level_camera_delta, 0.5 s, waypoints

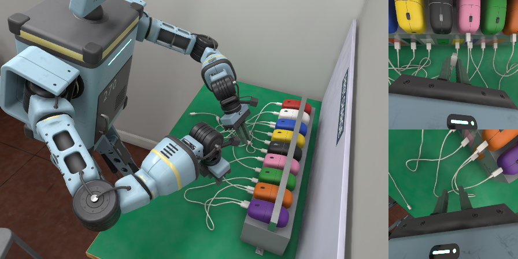R 85 762 615, 19 97 16, 65 0 -76, 25. L 207 771 804, 44 84 -31, -58 1 -81, 14. Base. Camera 917, 2 67 74, 100 -3 0

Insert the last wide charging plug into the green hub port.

R439506496506458495500 L548567503500474499486
